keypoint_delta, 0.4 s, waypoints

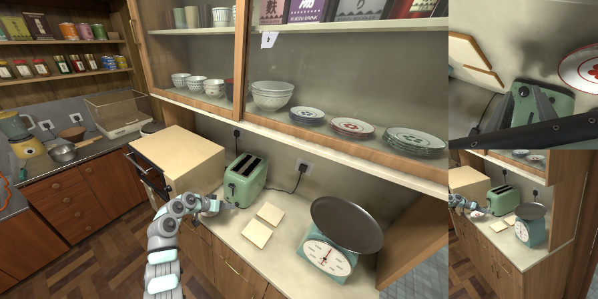R 24 682 531, 71 58 40, -70 50 51, 34. Base. Camera 1544, 0 55 83, 100 0 0

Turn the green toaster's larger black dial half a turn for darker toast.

R522533525501490498537478470 B500500500
